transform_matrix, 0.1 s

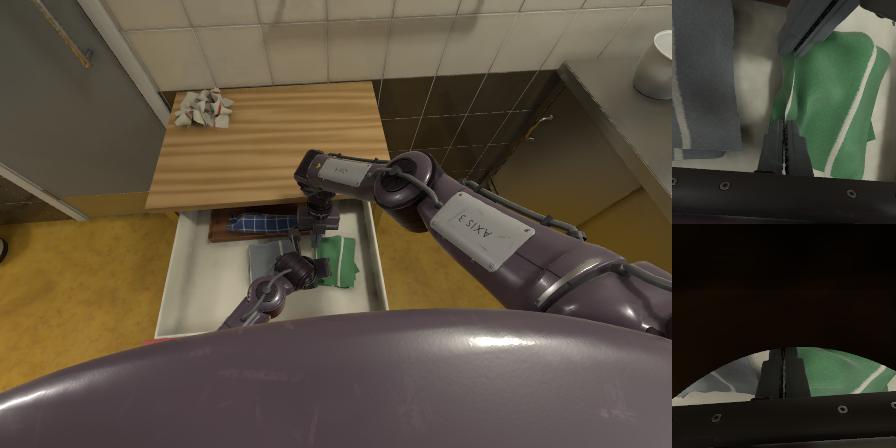R 467 17 30, -32 17 -93, -1 -98 -17, 2. L 382 20 32, 32 -19 -93, -1 -98 20, 3. Base. Camera 119 -6 785, 47 -5 -88, -11 -99 0
right matrix: 0.948 -0.010 -0.319 0.467 0.047 -0.985 0.169 0.017 -0.316 -0.175 -0.933 0.030; gripper: 0.002
left matrix: 0.949 -0.008 0.316 0.382 0.056 -0.980 -0.192 0.020 0.311 0.200 -0.929 0.032; gripper: 0.003
base: 0.000 0.000 0.000

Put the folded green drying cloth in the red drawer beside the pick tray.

right matrix: 0.947 -0.010 -0.320 0.467 0.047 -0.985 0.168 0.017 -0.317 -0.174 -0.932 0.029; gripper: 0.029
left matrix: 0.949 -0.007 0.314 0.382 0.059 -0.978 -0.201 0.021 0.309 0.209 -0.928 0.032; gripper: 0.029
